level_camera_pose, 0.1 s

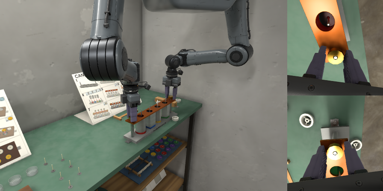R 160 401 1045, 0 100 1, 84 1 -54, 36. L -55 400 782, 0 100 0, 41 0 -91, 36. Base. Camera 521, 0 35 94, 100 0 0
R540600511500600501584501446036 L486600446500600500541500409036 B500500500

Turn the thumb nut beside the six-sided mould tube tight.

R540600511500600501598500480024 L486600445500600500571500430024
